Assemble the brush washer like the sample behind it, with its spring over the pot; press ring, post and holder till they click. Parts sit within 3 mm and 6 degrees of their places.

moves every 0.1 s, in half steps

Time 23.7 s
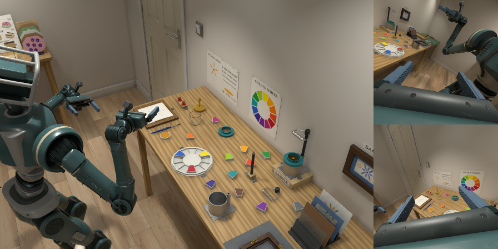C537 R450704548536512592593491464110e429770483 L366754614564512424429474435110e272778622

hold
B503500498
B511498492
B523496485
B535494477
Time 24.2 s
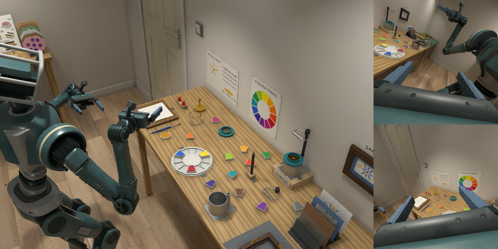C537 R455703548539512591592491462110e431770483 L374754617562512422427474437110e278778627

B544492471
B552490465
B558489461
B562488458
B564488457
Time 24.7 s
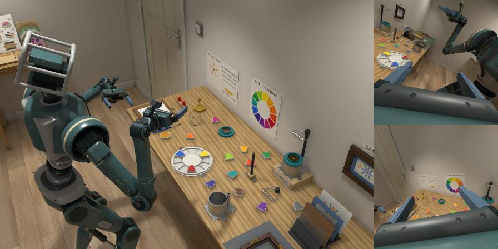C537 R482704547552513585585491449110e448770486 L411754627550512414418474449110e315778649

B564488456
B562488458
B558489461
B552490465
B543492470
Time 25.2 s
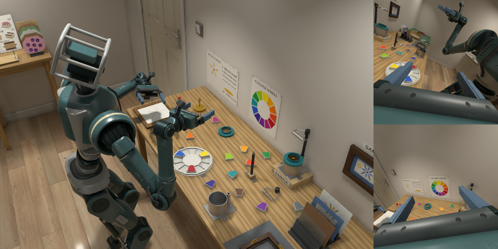C537 R507704543563513577578491438110e467770487 L448754632538512408412474460110e360778669

B534494476
B524496484
B513498492
hold
hold
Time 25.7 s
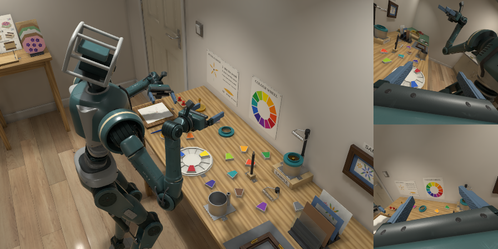C537 R516704540567512573574491434110e473770487 L462754632533512406410474465110e377778674

hold
hold
hold
hold
hold
R504516496498502504497 L508506512502494504497
